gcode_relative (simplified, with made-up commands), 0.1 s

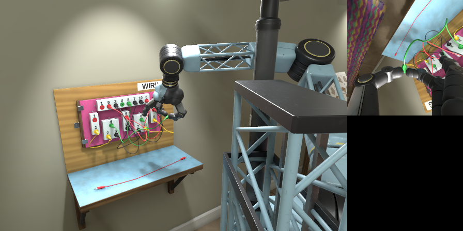R -338 535 1051, -7 49 -87, -90 35 27, 4, tips 0 -16 159, 30 95 176, 0 11 160, -30 95 176. Base. Camera -307 -419 1342, -1 96 -29, 100 0 -1

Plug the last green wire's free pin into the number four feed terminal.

G91 G1 X-12.2 Y3.7 Z9.7 A-0.2 B1.8 C3.6 S0.0
